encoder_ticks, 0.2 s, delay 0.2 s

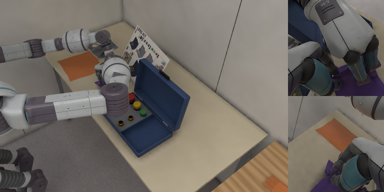R joints -59 146 71 96 113 -40 -40, 710 21 66, 3 0 -100, 3 100 0, 0, tips 22 51 151, 30 69 154, 6 66 153. L joints 88 27 -55 79 87 -78 -48, 792 24 65, -3 -1 -100, -2 100 -1, 0, tips 23 -49 152, 29 -69 154, 6 -67 153. Torso joints 418. Base. Camera 62 -1129 1263, 46 53 -72, 77 -64 2
1378,3710,2856,3142,3331,1596,1590,0,22,51,151,30,69,154,6,66,153,3048,2350,1425,2944,3042,1157,1504,0,23,-49,152,29,-69,154,6,-67,153,418,0,0,2048

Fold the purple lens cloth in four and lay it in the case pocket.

1413,3700,2867,3156,3356,1568,1599,0,23,64,146,29,57,149,6,62,152,3074,2352,1437,2963,3052,1129,1534,0,24,-65,146,29,-56,149,6,-62,151,417,0,0,2048
